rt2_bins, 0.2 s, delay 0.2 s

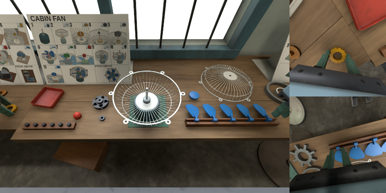R 438 -478 862, -5 0 -100, 1 100 0, 22. L 502 574 795, 0 0 -100, -79 -62 0, 50. Base. Head 0 52. Camera 204 0 1260, 62 0 -79, 0 -100 0

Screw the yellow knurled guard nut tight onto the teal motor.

0 128 128 128 128 128 128 204 128 128 142 128 128 128 164 128 128 128 128 128
